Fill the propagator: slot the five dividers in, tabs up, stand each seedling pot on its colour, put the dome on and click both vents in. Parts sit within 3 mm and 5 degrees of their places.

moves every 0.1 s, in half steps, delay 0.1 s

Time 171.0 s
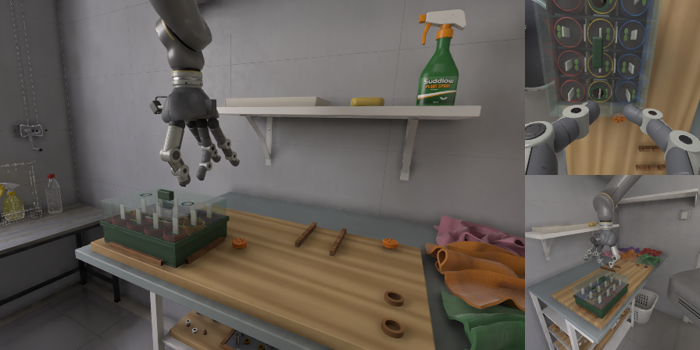C512 R471530389501600504545496589027t500473676i530623659m500524678r470620661e449404308

R613504479497500501500t500501500r500505496
R581512484r500503497
R549520490
R521514497r500505496
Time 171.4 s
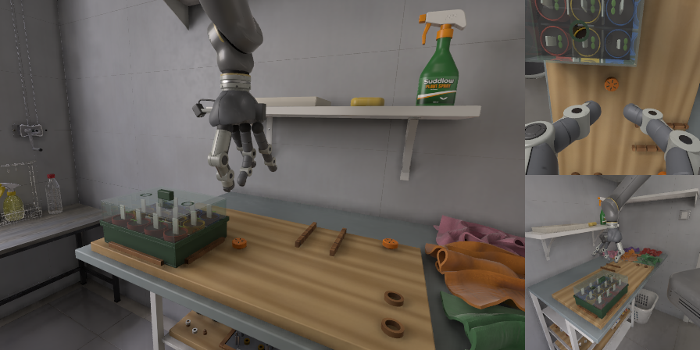C512 R489532386500600503545498589027t500474676i530623659m500524678r470618663e458409308

Rr500503497
R498500499
Rr500505496
Rr500504497
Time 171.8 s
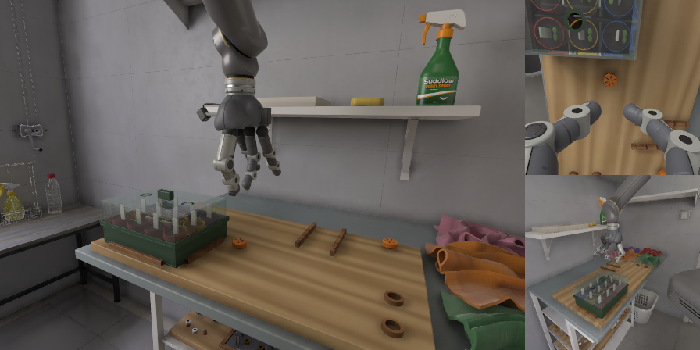C512 R490533386501600503545497589026t500474676i530623659m500524678r470617664e458409308

hold
R498510499t500492500m500508500r500505496
R497532501t500491500m500509500r500504496e518512509
R497552501e528520515
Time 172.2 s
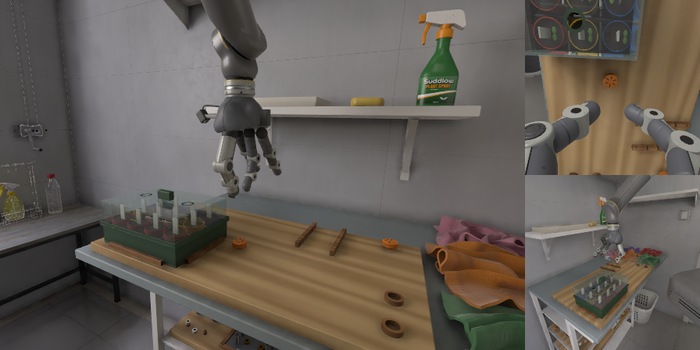C512 R490536386501600503546497589037t500469676i530623659m500529678r470622659e460410309

R500564500498500499500r500503497e529524521
R500568500r500503497
R500570500
R501568498
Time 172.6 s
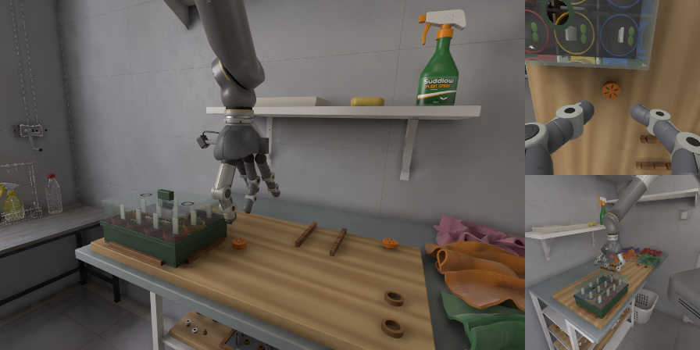C512 R490551386501600501546498589044t500465676i530623659m500532678r470621661e466416314

R500564500r500503497
R498552499
R500538500
R500522500r500503497
